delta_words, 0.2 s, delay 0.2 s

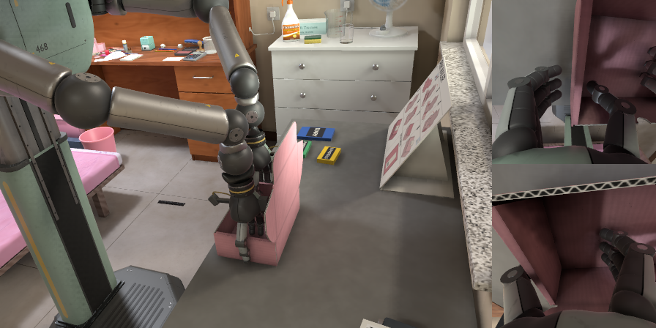R -45 656 763, 8 100 -5, 35 2 94, 83, tips 0 -52 144, 23 47 145, 0 48 147, -23 54 147. L -13 637 951, 7 99 -10, -35 -7 -93, 40, tips 0 30 145, 23 -27 146, 0 -28 147, -23 -27 146. Base. Camera 1439, -5 49 87, 100 10 0

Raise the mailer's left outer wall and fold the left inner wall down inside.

R left 1 down 8 away 1 tipnear 1 close 2t500502500i500503501m500500500r500500500 L right 1 up 59 near 1 ccw 2 close 1i500500500m500500499r500500500 B500500500
